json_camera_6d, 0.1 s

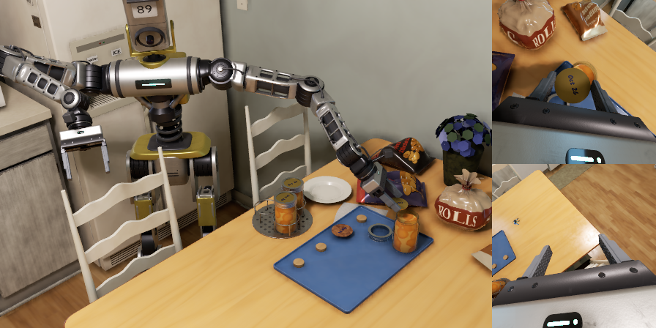R -424 22 1539, 24 94 -24, -96 19 -22, 89. L 458 111 1740, 72 67 16, -28 49 -82, 67. Base. Camera 1148, -6 -87 -50
{"right": {"position": [-0.424, 0.022, 1.539], "rotation": [0.158, -0.286, -0.945, -0.958, 0.187, -0.217], "gripper": 0.089}, "left": {"position": [0.458, 0.111, 1.740], "rotation": [0.631, -0.550, -0.547, -0.281, 0.495, -0.822], "gripper": 0.067}, "base": [0.000, 0.000, 0.000]}

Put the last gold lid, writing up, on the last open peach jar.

{"right": {"position": [-0.424, 0.022, 1.539], "rotation": [0.158, -0.285, -0.945, -0.958, 0.187, -0.217], "gripper": 0.089}, "left": {"position": [0.464, 0.115, 1.736], "rotation": [0.631, -0.551, -0.546, -0.280, 0.495, -0.823], "gripper": 0.064}, "base": [0.000, 0.000, 0.000]}
